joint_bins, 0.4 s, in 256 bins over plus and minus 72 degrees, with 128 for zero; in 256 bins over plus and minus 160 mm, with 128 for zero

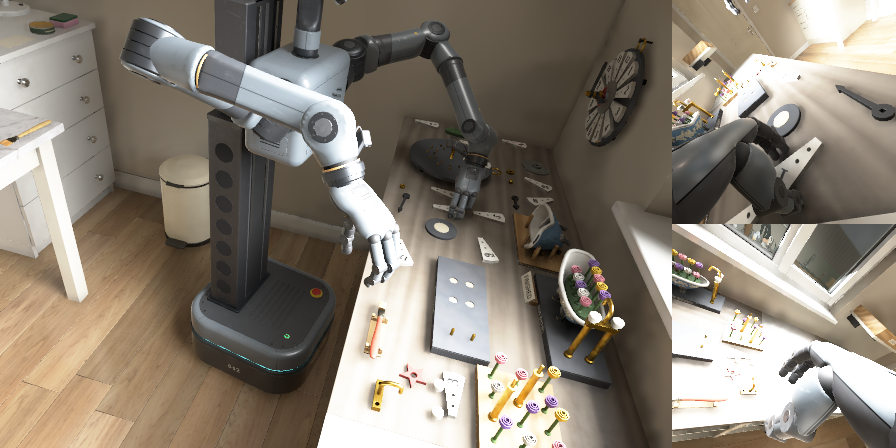R joints 62 142 -60 129 103 -50 35, 419 -506 1035, 0 -1 -100, 94 -35 0, 57, tips 17 10 123, 27 83 125, 6 84 125, -16 84 121. L joints 89 74 -104 110 130 -36 -57, 517 161 776, 1 0 -100, -12 99 0, 55, tips 17 -11 123, 27 -82 124, 6 -83 124, -13 -40 66. Torso joints 530. Base. Camera 534 -1080 1530, -23 77 -60, 91 39 15

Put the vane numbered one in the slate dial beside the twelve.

128 128 128 128 128 128 128 152 128 128 128 128 128 128 128 128 128 128 128 128 129 129 128 129 128 127 129 122 128 123 128 128 132 128 128 132 128 128 128 128 128 128 128 128
